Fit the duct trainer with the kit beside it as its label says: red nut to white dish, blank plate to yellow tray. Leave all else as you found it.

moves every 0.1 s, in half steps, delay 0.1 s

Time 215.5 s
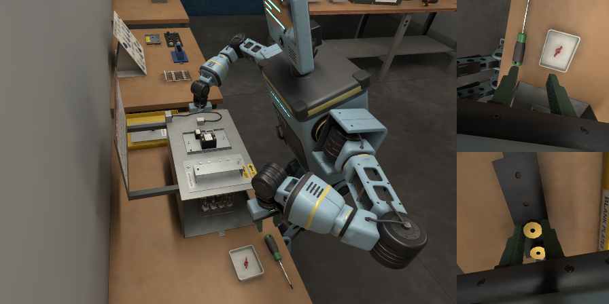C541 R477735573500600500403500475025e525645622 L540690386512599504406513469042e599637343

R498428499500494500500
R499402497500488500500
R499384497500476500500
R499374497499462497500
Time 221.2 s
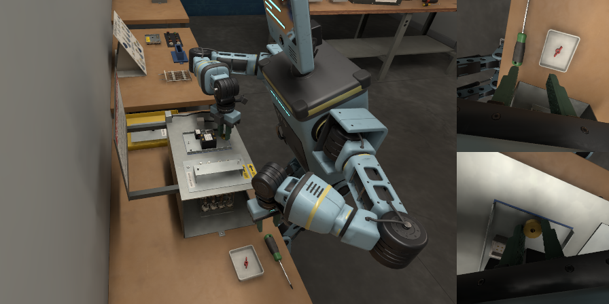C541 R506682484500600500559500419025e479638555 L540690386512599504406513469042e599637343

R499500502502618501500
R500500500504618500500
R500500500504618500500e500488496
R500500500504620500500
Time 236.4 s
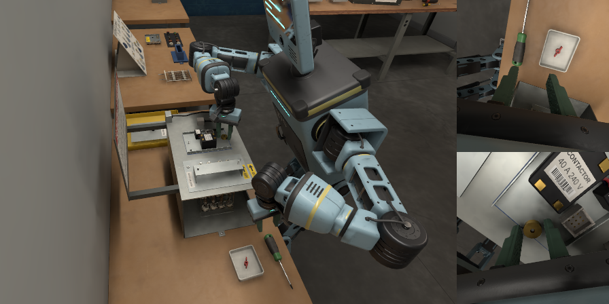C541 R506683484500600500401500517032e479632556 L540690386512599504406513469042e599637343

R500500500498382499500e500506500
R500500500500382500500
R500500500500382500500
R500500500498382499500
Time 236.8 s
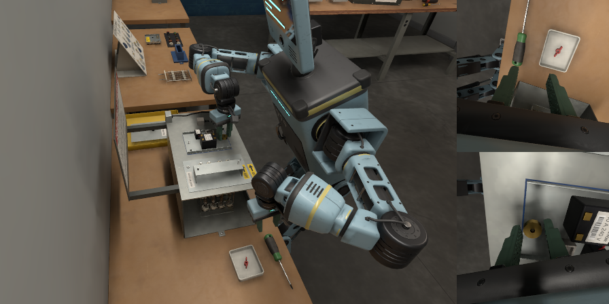C541 R506683484500600501425500434032e479634555 L540690386512599504406513469042e599637343

R500500500498380499500e499506502
R500500500498380499500
R500500500498382499500
R500500500498382499500
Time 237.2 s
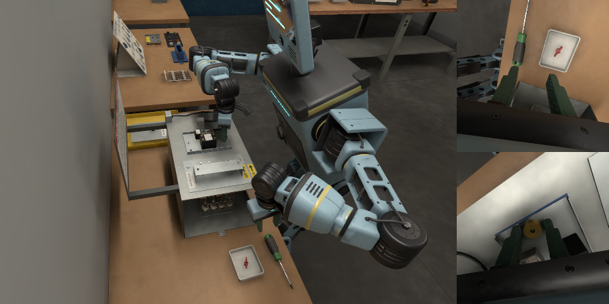C541 R506683484500600500516500401032e478637555 L540690386512599504406513469042e599637343

R500500500498382499500e500504500
R500500500498382499500
R500500500498382499500
R500500500498380499500
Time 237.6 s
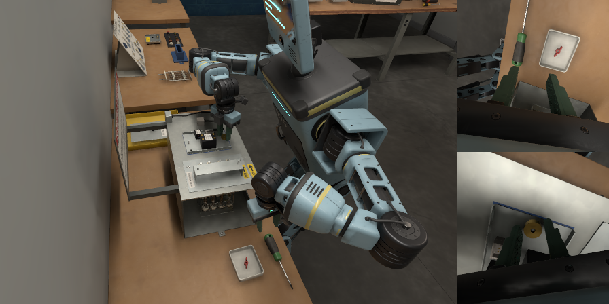C541 R506683484500600500587500450032e478639555 L540690386512599504406513469042e599637343

R500500500498386499500e500502500
R500500500498408499500
R500500500500434500500
R500500500500464500500
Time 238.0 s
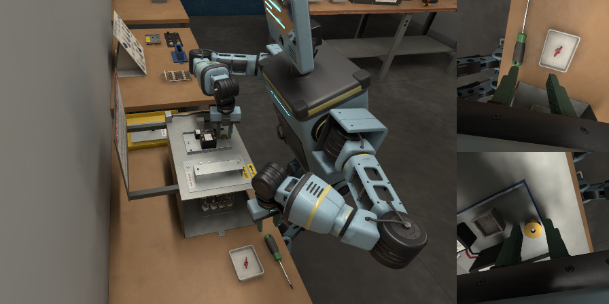C541 R506683484500600501598500517032e478640555 L540690386512599504406513469042e599637343

hold
R500500500
hold
R500500500500504500468
R500502500499524502500
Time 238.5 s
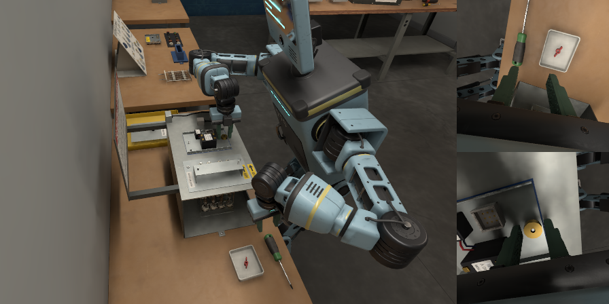C541 R506683484500600501597500522032e478640555 L540690386512599504406513469042e599637343

R500502500499550502500
R500502500500580500500
R500502500500602500500e499492506
R500502500500610500500
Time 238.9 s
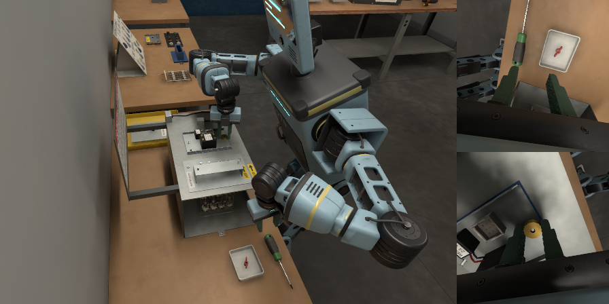C541 R506683484500600500599500487024e478640555 L540690386512599504406513469042e599637343

R500502500502612501500
R500502500502614501500
R500502500502618501500e499490502
R500502500500620500500
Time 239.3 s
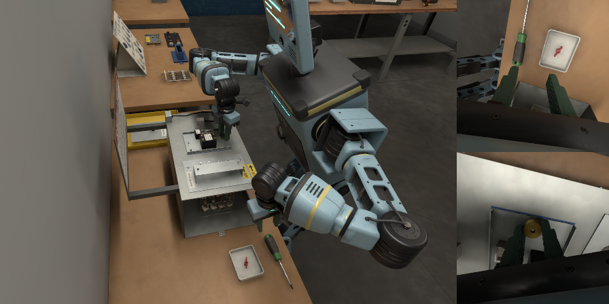C541 R506683484500600500547500412024e479638555 L540690386512599504406513469042e599637343

R500502500500618500500
R500502500503618499500e499490502
R500502500503620499500
R500502500502620501500
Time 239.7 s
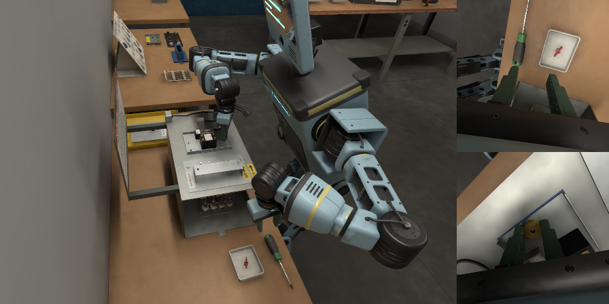C541 R506683484500600500460500408024e479636556 L540690386512599504406513469042e599637343

R500502500500618500500
R500502500501618498500e501494498
R500502500501618498500
R500502500502618501500
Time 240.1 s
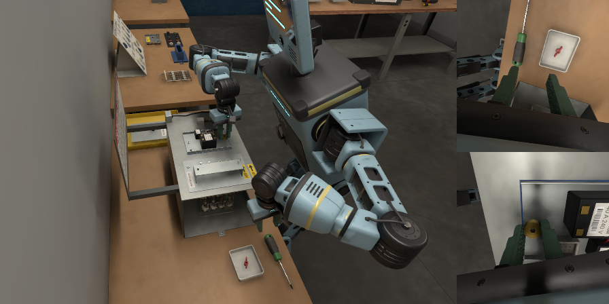C541 R506683484500600499407499463024e479635556 L540690386512599504406513469042e599637343

R500502500503618499500e502488496
R500502500501620498500
R500502500500620500500
R500502500500618500500
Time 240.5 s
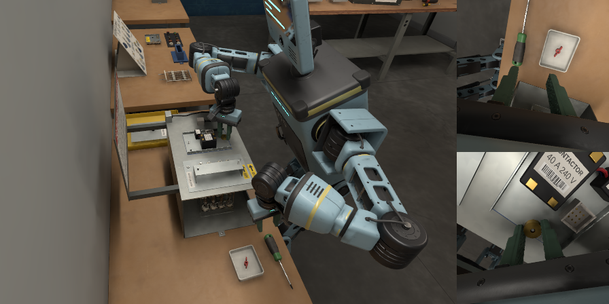C541 R506683484500600500413500549024e479633556 L540690386512599504406513469042e599637343

R500502500500618500500e502486501
R500502500503620499500
R500502500503620499500
R500500500502618501500
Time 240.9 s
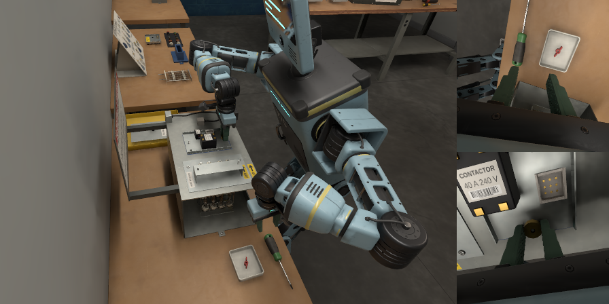C541 R507683484500600500495500600023e479630556 L540690386512599504406513469042e599637343

R500500500502616501500e501486498
R499500502502598501500
R499500502502572501510
R499500502500522500509
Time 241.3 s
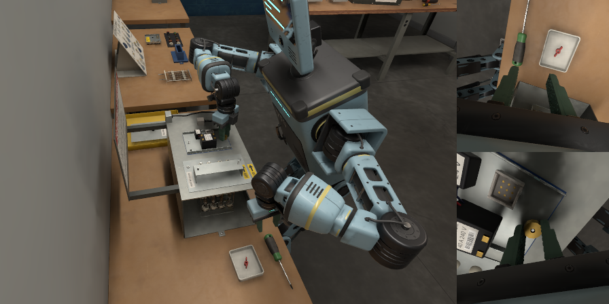C541 R507683484500600499567501574023e479628556 L540690386512599504406513469042e599637342

R499500502500472500500
R500500500500428500500
R501500498500398500500e500506496
R501500498500384500500
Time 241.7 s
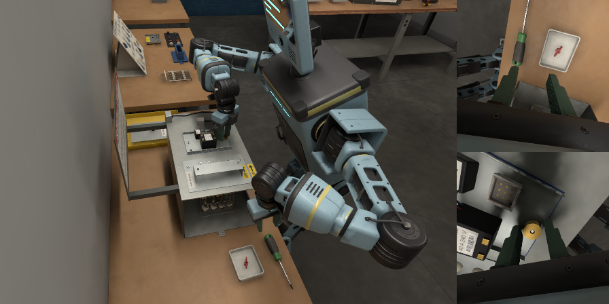C541 R506683484500600499542501591032e479630556 L540690386512599504406513469042e599637343

R500500500500382500500
R500502500500382500500e498510499
R498500499497380501500
R500500500497380501500
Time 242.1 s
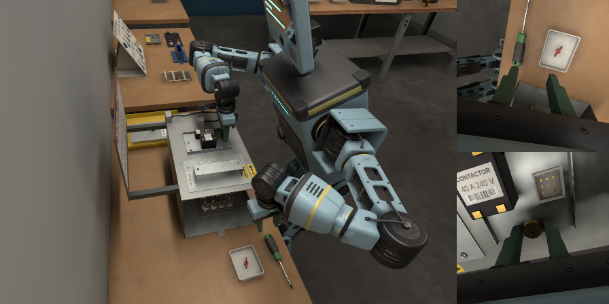C541 R506683484500600500456500590032e479632556 L540690386513599504406513469042e599637343

R500500500500382500500
R500500500500382500500e499504497
R500500500500382500500
R500500500499382502500
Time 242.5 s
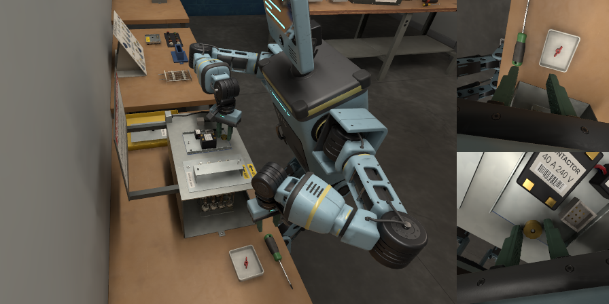C541 R506683484500600500405500532032e479633556 L540690386512599504406513469042e599637343

R500500500497380501500
R500500500500380500500e499504502
R500500500500382500500
R500500500500382500500
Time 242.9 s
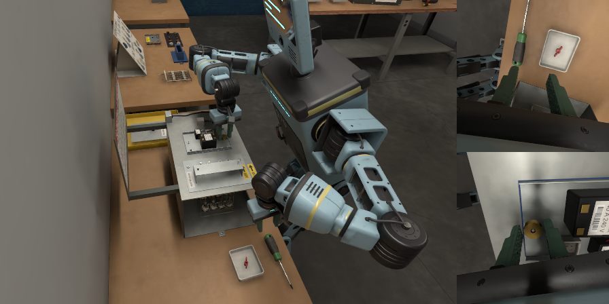C541 R506683484500600500422499437032e479635555 L540690386512599504406513469042e599637343

R500502500500382500500
R500500500498382499500e500504500
R500500500498382499500
R500500500497384501500
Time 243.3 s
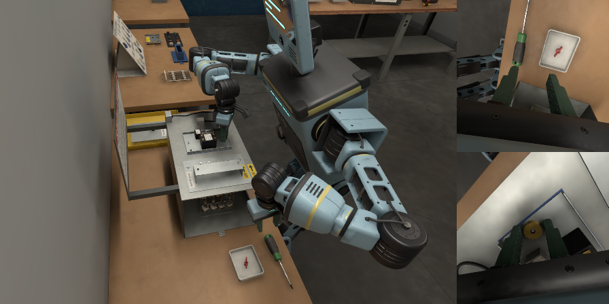C541 R506683484500600500499500400032e478637555 L540690386513599504406513469042e599637343

R500500500499384502500
R500500500500386500500e499502502
R500500500500388500500
R500500500498388499500
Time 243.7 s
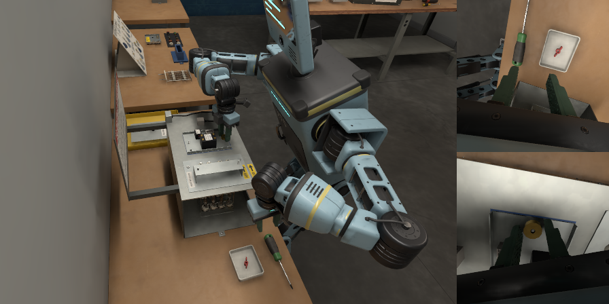C541 R506683484500600500576500435032e479638555 L540690386512599504406513469042e599637343

R500500500498386499500
R500500500500400500500
R500500500500422500500e499498497
R500500500498450499500
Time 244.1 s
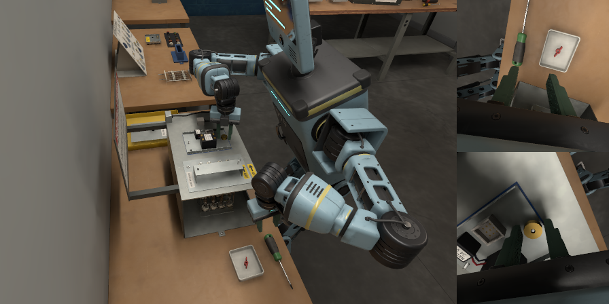C541 R506683484500600500600500500032e479640555 L540690386512599504406513469042e599637343

R500500500500478500500
hold
R500500500500500500500
hold
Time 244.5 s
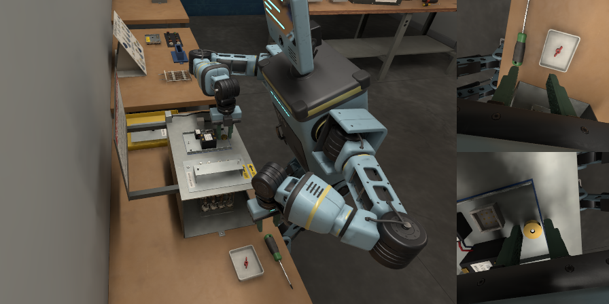C541 R506683484500600500597500523032e478640555 L540690386512599504406513469042e599637343

R500500500500512500468
R498500499500532500500
R500500500500558500500
R500500500500586500500
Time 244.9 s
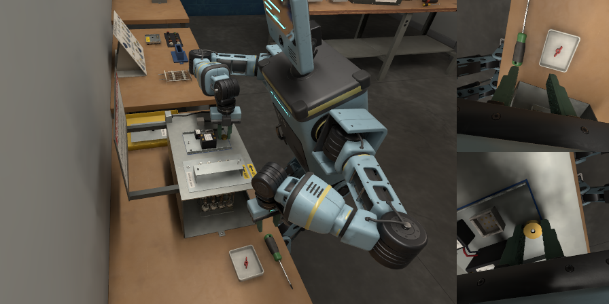C541 R506683484500600500600500499024e478640555 L540690386512599504406513469042e599637343

R500500500500604500500
R500500500500610500500e501490503
R498500499501610498500
R498500499503612499500
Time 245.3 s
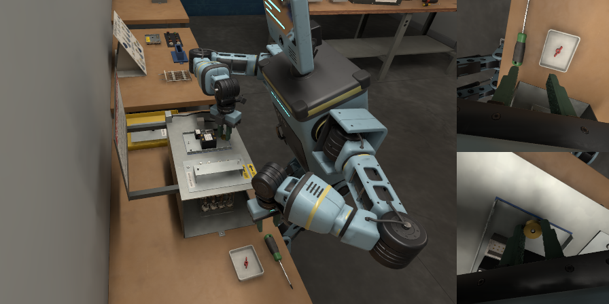C541 R506683484500600499569500427024e479639555 L540690386512599504406513469042e599637343

R498500499503612499500
R498500499502610501500e499488502
R498500499502610501500
R498500499502612501500
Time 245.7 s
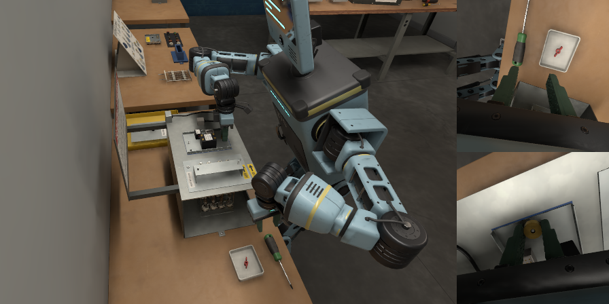C541 R506683484500600499503499400024e479638555 L540690386512599504406513469042e599637343

R498500499502612501500
R500500500502610501500e500488500
R500500500502610501500
R500500500503610499500
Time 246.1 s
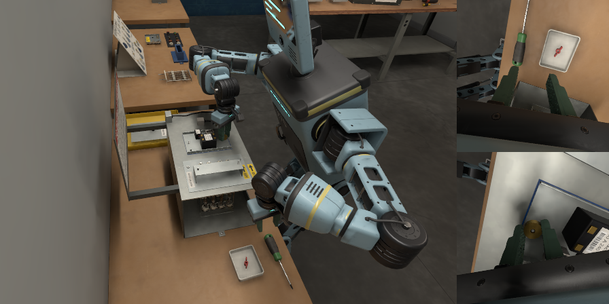C541 R506683484500600499421499439024e479635556 L540690386512599504406513469042e599637343

R500500500501612498500
R498500499501612498500e501488503
R499500502503596499500
R500500500500468500500
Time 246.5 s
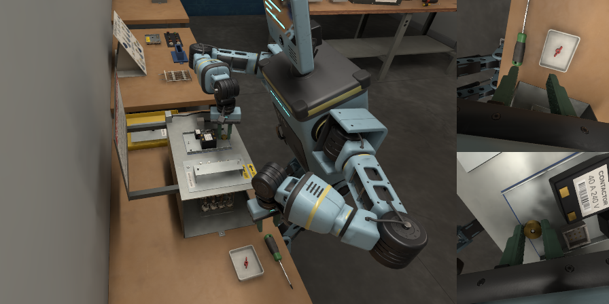C541 R506683484500600500401500511025e479634556 L540690386512599504406513469042e599637343

hold
hold
hold
hold
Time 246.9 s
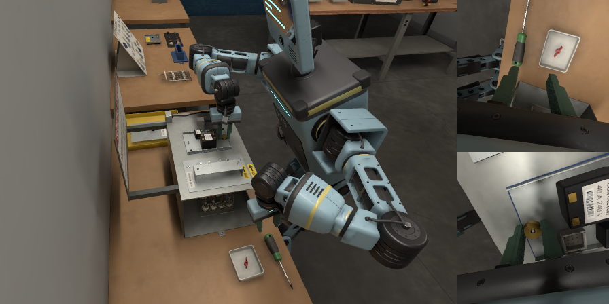C541 R506683484500600499402500481023e479635556 L540690386512599504406513469042e599637343

R500500500500500500509
hold
hold
hold
R500492500
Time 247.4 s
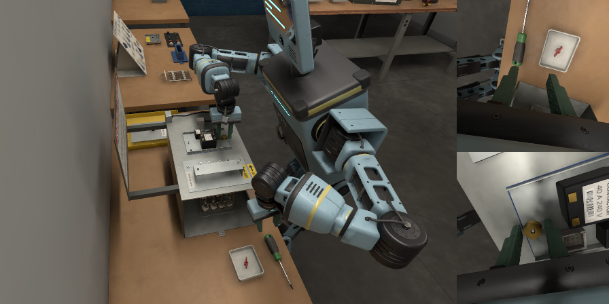C541 R506683484500600499402500481032e479635556 L540690386512599504406513469042e599637343

R500470500
R497446505
R494426517
R486428540
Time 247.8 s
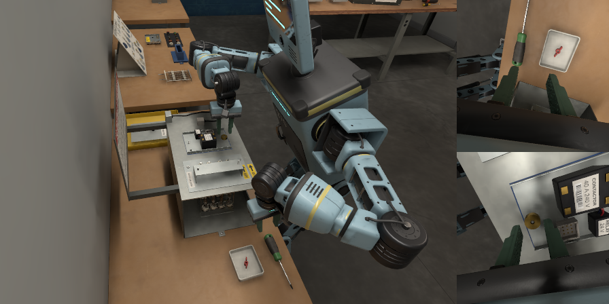C541 R506673485500600499402500481032e479629557 L540690386512599504406513469042e599637343

R475450572500498500500
R467474599
R461490617
R461496623500498500503
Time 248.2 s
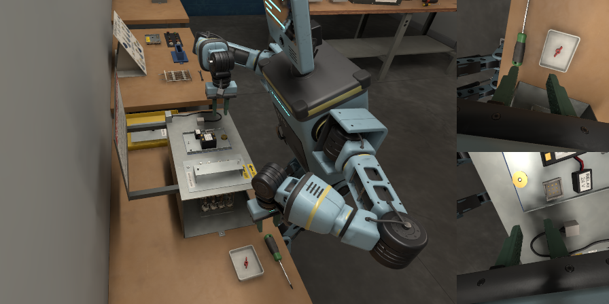C541 R499665505500600499402500480032e485629580 L540690386512599504406513469042e599637343

R461498623e570514630
R461498623
R461496623502498501500
R459498622
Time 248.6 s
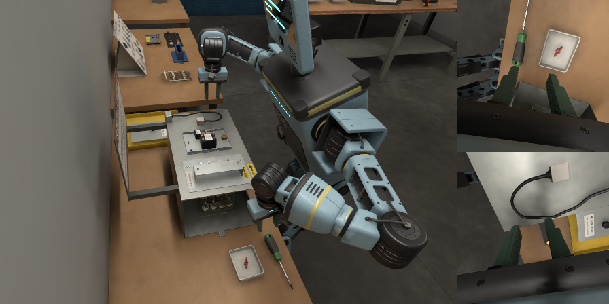C541 R492665529500600499402499479035e497631600 L540690386512599504406513469042e599637343

R458498624500498500500
R459498622500498500503
R460502618502498501500
R462510610
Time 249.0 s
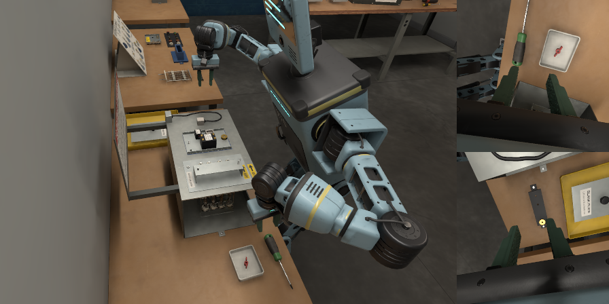C541 R482665559500600499403500478038e522635621 L540690386512599504406513469042e599637343

R465526599502498501500
R471546581
R479566563502498501500
R485584546
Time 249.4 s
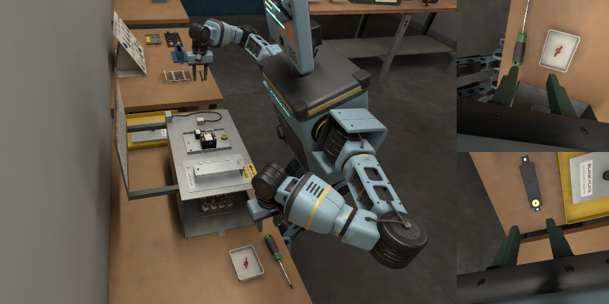C541 R476674577500600499403500476038e534636626 L540690386512599504406513469042e599637343

R491602529502498501500
R494616517
R498624510
R499626506500498500500
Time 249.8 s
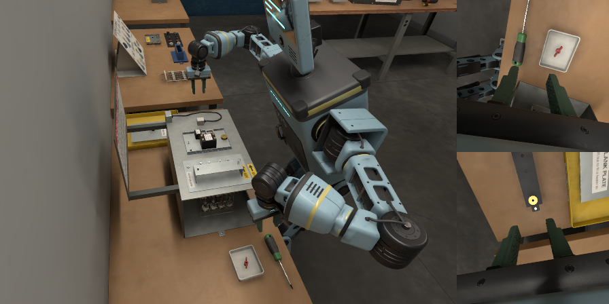C541 R474695582500600500403500476038e537637627 L540690386512599504406513469042e599637343

R501624503
R501610503
R500582500499500502500
R500550500
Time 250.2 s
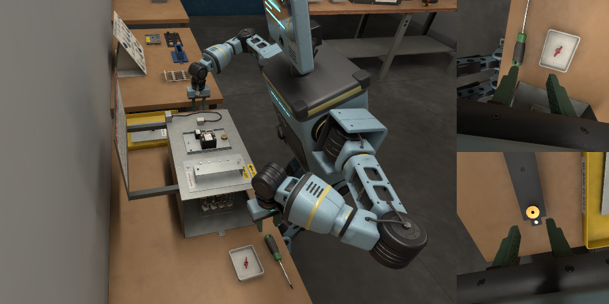C541 R474722583500600500403500475038e533641626 L540690386512599504406513469042e599637343

R500522500
hold
R500500500
hold
R500508500
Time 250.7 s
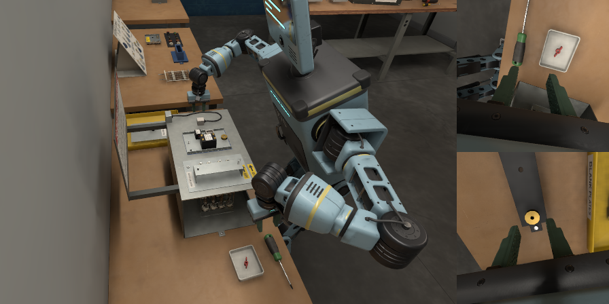C541 R474725583500600500403500475038e532641625 L540690386512599504406513469042e599637343

R502532501
R502550501502500501500
R503550499
R500536500
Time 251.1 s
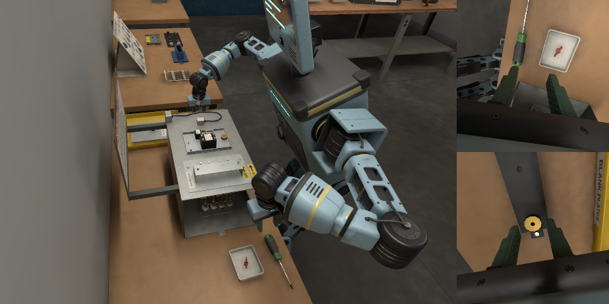C541 R474734583500600500403500475038e529644624 L540690386512599504406513469042e599637343

R500516500
R500504500
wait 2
R500500500500500500462
hold
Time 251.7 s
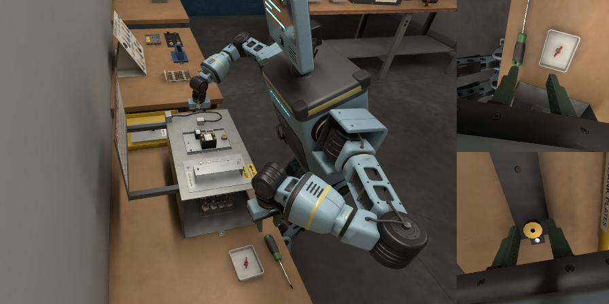C541 R474736583500600500403500475038e529645624 L540690386512599504406513469042e599637343

hold
hold
R500492500
R500474500
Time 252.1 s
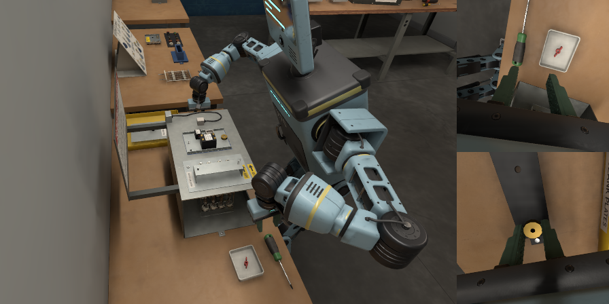C541 R474736583499600500403500475025e529645624 L540690386512599504406513469042e599637343

R500450500500498500500
R498420499500494500500
R499396497500488500500
R499380497499478497500
